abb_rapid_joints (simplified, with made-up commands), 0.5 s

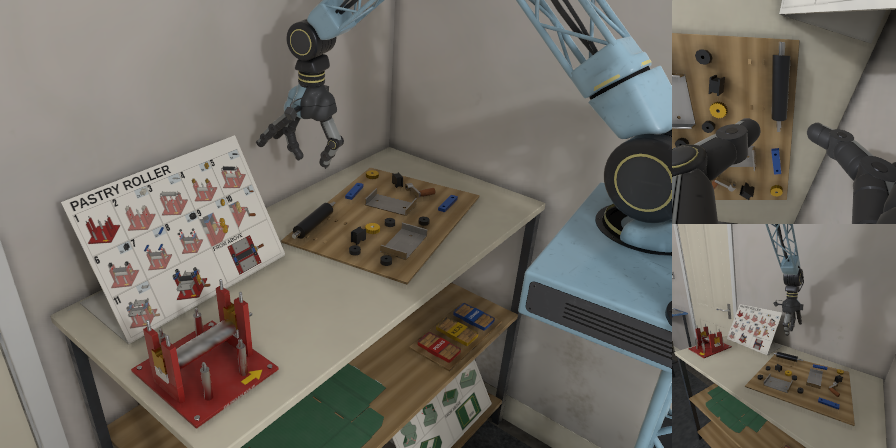R joints 13 42 12 90 -11 48 -2, 807 -54 1055, 3 0 -100, 99 10 3, 48, tips 0 -37 176, 30 124 157, 0 35 178, -30 123 159. Torso joints 614. Camera -66 1014 1707, 51 -68 -52, -80 -60 -1
MoveAbsJ [12.6,42.2,12.5,89.5,-11.0,47.6,-1.7], v10, fine, tool0;
g_MoveTo 48.2;
Set_thumb [0.0,-36.9,175.8];
Set_index [30.3,124.4,156.9];
Set_middle [0.0,34.6,178.1];
Set_ring [-30.3,122.5,159.0];
Set_torso [613.6];

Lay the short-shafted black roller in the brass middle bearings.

MoveAbsJ [11.1,51.1,10.2,90.3,-12.4,37.4,-0.7], v300, fine, tool0;
Set_thumb [0.0,-37.0,175.7];
Set_index [30.3,124.3,157.0];
Set_middle [0.0,34.4,178.0];
Set_ring [-30.3,125.0,156.6];
